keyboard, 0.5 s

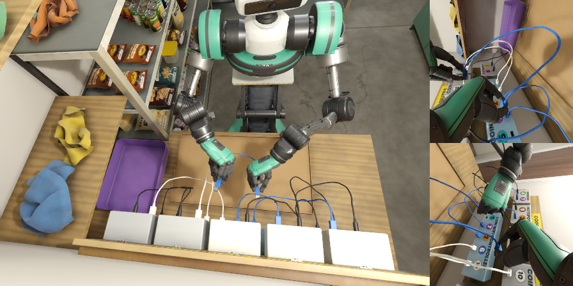R -81 686 189, -21 70 -69, 94 -6 -35, 3, tips 15 34 124, 16 58 126, 7 45 62, -10 43 56, -22 42 51. L 39 786 179, -7 70 -71, 100 3 -8, 2, tips 15 -35 124, 16 -59 125, 7 -45 63, -11 -43 56, -22 -42 51. Base. Camera 1034, -13 90 41, 99 14 0

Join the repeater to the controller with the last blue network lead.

R> d20 r20 s72 i1 q14 j2 x3 L> d19 f23 s69 e1 x2
